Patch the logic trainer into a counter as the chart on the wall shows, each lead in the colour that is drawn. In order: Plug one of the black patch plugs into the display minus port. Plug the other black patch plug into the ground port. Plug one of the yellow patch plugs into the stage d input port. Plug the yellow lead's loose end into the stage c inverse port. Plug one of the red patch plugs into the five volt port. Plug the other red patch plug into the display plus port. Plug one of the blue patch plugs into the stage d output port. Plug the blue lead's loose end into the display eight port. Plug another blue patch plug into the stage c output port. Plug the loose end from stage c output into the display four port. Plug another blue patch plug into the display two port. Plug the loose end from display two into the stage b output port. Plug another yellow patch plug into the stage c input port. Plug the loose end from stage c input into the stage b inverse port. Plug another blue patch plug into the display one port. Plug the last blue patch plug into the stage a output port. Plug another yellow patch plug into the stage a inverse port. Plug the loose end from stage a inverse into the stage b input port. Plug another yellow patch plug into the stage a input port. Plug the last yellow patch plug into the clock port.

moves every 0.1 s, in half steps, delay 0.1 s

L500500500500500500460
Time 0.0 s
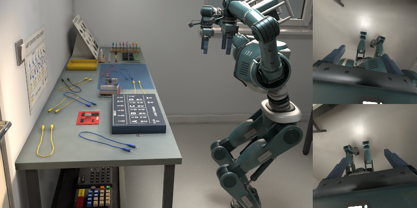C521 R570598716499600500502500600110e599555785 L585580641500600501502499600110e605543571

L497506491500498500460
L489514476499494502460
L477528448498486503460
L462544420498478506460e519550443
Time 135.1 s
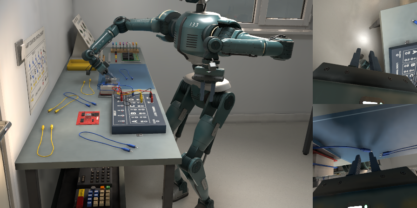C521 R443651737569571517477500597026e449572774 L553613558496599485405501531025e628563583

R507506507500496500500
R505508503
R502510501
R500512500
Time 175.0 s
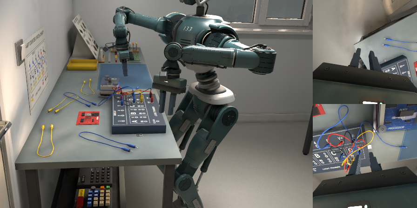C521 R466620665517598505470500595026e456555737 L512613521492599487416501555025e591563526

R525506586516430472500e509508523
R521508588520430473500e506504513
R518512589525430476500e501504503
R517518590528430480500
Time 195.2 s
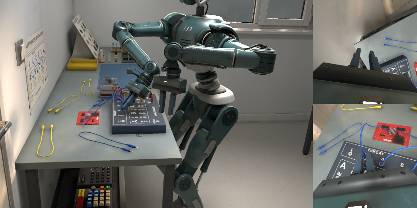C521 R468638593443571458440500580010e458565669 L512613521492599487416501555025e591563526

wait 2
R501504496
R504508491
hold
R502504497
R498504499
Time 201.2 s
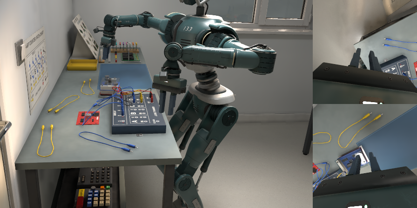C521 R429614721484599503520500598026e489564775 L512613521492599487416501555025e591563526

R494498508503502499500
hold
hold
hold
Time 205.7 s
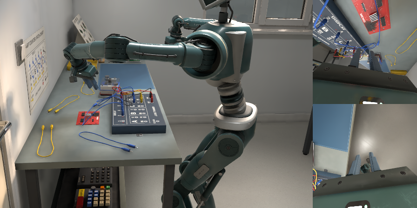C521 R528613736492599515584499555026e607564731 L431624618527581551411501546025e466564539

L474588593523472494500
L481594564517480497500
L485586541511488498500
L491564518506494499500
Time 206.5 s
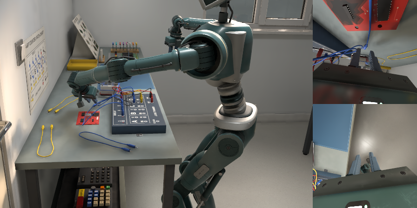C521 R528613736492599515584499555026e607564731 L426649637520571568404500528025e468584553

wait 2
L501500503
L503502507500502500500
L502504511500504500500
L502506511
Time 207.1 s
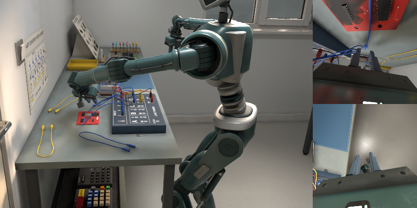C521 R528613736492599515584499555026e607564731 L426649638520571567404500529025e468584555

L502504511500504500500
L503504509
L502504511503504499500
L502506511
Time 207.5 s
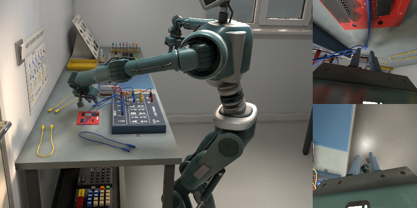C521 R528613736492599515584499555026e607564731 L427650640522571567405500531025e468585558

L504506512500502500500
L502504511500502500500
L502504508500504500500
L503506507
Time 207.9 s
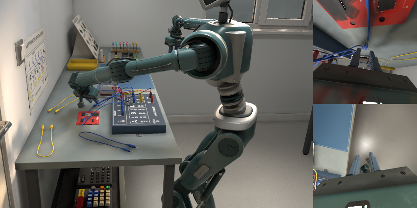C521 R528613736492599515584499555026e607564731 L427651642524570567406500533025e469587561

L501510503
L500512500
L500512500
L500512500
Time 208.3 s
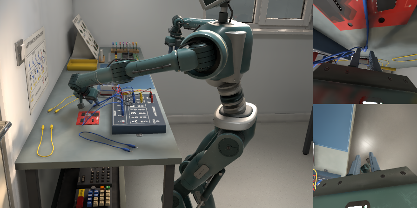C521 R528613736492599515584499555026e607564731 L427653643524570567406500534025e470588563

L500512500
L500512500
L500512500
L500500500
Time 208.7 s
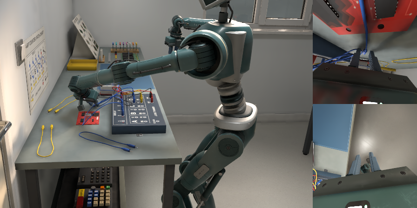C521 R528613736492599515584499555026e607564731 L427655643524570567406500534025e470589564

hold
hold
hold
hold
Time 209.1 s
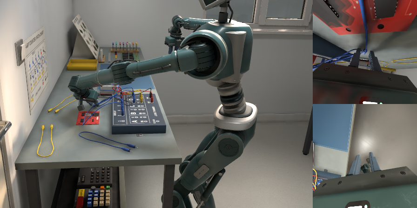C521 R528613736492599515584499555026e607564731 L427655643524570567406500534025e470589564

hold
L500500500500500500474
hold
hold
hold
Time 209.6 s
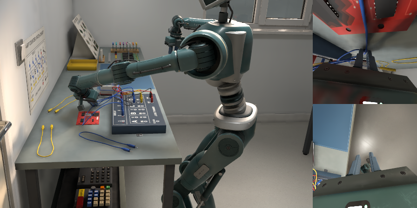C521 R528613736492599515584499555026e607564731 L427655643524570567406500534009e470589564

hold
hold
L500492500
L502474501
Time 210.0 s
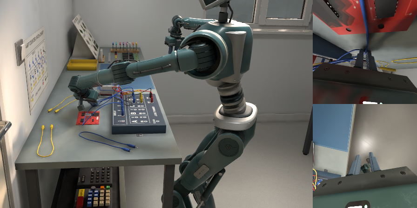C521 R528613736492599515584499555026e607564731 L427654643524570567406500534009e470589564

L503444499497502501500
L511408495493504503500
L525384488483510508500
L545380479471516512500
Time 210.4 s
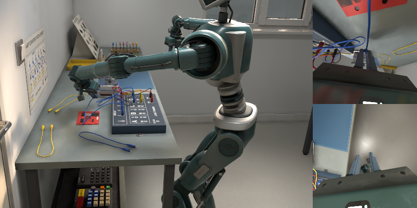C521 R528613736492599515584499555026e607564731 L430637642524575562407499537009e466576555

L568392470459524518500
L589410460450532525500e507366493
L603432453443536532500e520366506
L611456449439536538500
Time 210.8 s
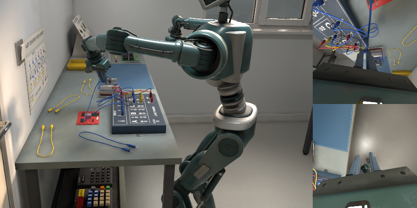C521 R528613736492599515584499555026e607564731 L446618635518594530416499555009e467549552

L613478445440538544500
L613490445445538547500
L611496449450538551500
L609500452452538554500e568414593
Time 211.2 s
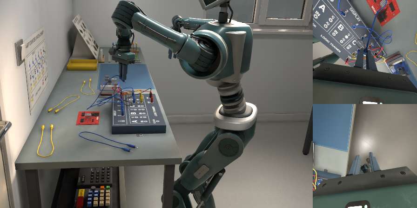C521 R528613736492599515584499555026e607564731 L472615623482597487437499578009e476529561

L601508457454538558500
L590518462460538560500
L569544469467532553500e571508639
L539584481478524541500e517582622
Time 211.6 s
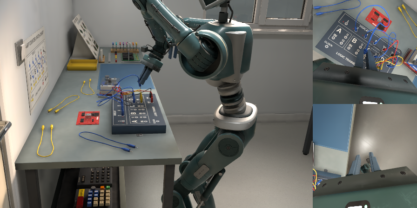C521 R528613736492599515584499555026e607564731 L488619616444579474457500590009e493520587

L503602488489514524500e466624573
L468586483496506509500e438610510
L451554480e439574469
L456524480e449544454
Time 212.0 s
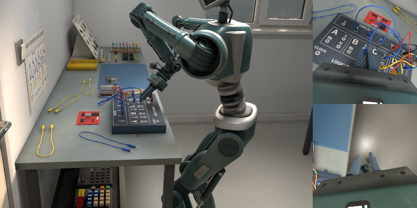C521 R528613736492599515584499555026e607564731 L483637612434571473463500593009e484541593

L472508488e467526463
Le483512479
hold
hold
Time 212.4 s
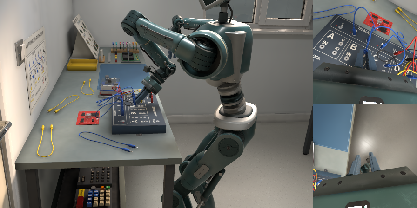C521 R528613736492599515584499555026e607564731 L481637611434571473463500593009e479544588

L500500500
hold
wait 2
L500504500
L498510499
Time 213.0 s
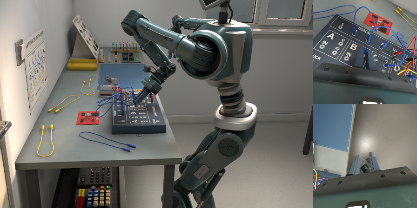C521 R528613736492599515584499555026e607564731 L481637611434571473463500593009e479545588

L498514499
L500514500
L500512500
L499510502
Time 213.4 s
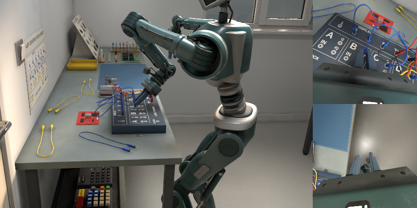C521 R528613736492599515584499555026e607564731 L480640611434571473463500593009e479547589

L500508500
hold
L500502500
hold
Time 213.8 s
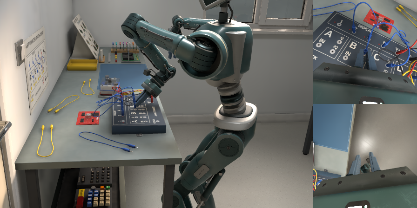C521 R528613736492599515584499555026e607564731 L480641611434570473463500593009e479547590

hold
L500504500
L500508500
L500512500
L500514500
L502514501e496516499
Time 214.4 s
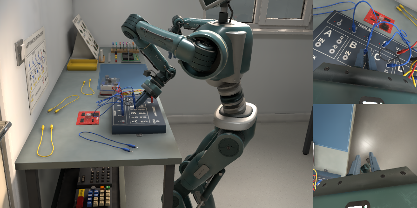C521 R528613736492599515584499555026e607564731 L480642611434570473462500593009e479548590

L502518501501502498500e494520498
L502522501e494522498
L502522501e492524494
L502522501
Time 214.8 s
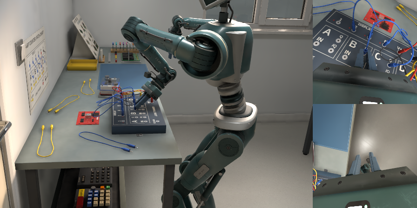C521 R528613736492599515584499555026e607564731 L481643611433569473463500593009e478552591

L502526501
L500502500501500498500
L500500500502500494500
hold
